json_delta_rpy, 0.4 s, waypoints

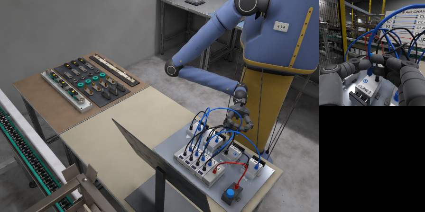R 536 -151 162, 100 5 -5, 5 -100 3, 0, tips 0 -14 159, 15 5 160, -15 12 160. Base. Camera 1529 -247 1087, -73 -23 -65, -31 95 2

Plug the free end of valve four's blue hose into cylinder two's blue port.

{"arm": {"position": {"x": 46.0, "y": 10.4, "z": -37.0}, "rotation": {"roll": -0.1, "pitch": 1.2, "yaw": -14.7}, "thumb": {"thumb_x": 0.0, "thumb_y": 20.8, "thumb_z": -14.9}, "index": {"index_x": 0.0, "index_y": -14.0, "index_z": -9.7}, "middle": {"middle_x": 0.0, "middle_y": -19.1, "middle_z": -10.0}}, "base": {"forward": -0.1, "left": 0.0, "turn_left": 0.0}}
